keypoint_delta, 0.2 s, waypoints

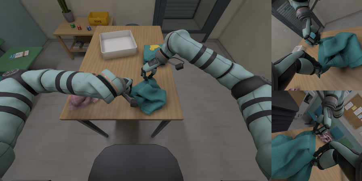R 60 401 327, 0 100 0, -98 0 -18, 0, tips 13 33 104, 18 45 105, 2 42 105. L -36 399 242, 0 100 0, -31 0 -95, 0, tips 13 -34 106, 19 -45 106, 4 -41 104. Base. Head 0 48. Camera 1318, 0 84 54, 100 0 0

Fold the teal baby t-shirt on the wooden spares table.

R502496500500499501499499502t504532481i498478488m503488493 L498495500499501500500501500t504460477i496527485m500510494
